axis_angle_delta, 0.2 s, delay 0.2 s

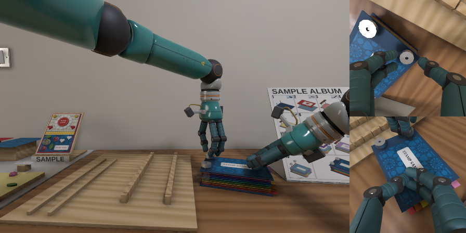R 625 134 64, 14 76 -63, 98 -18 1, 0, tips 0 -5 145, 12 4 146, -12 3 145. L 657 267 71, 0 -1 -100, 58 81 0, 33, tips 0 26 146, 12 -24 146, -12 -24 146. Base. Head 36 4. Camera 172 53 212, 81 58 -8, 58 -81 0

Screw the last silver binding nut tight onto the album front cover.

right position: 0.0 -0.1 -0.3; rotation: -0.78 0.63 -0.02 0.3; thumb: 0.0 0.3 -0.1; index: 0.0 -0.2 0.0; middle: 0.0 0.1 0.1
left position: 0.0 0.0 -0.8; rotation: -0.01 0.01 1.00 25.8; gripper: 3.3; thumb: 0.0 0.1 0.0; index: 0.0 0.0 0.0; middle: 0.0 0.0 0.0
base: 0.0 0.0 0.0
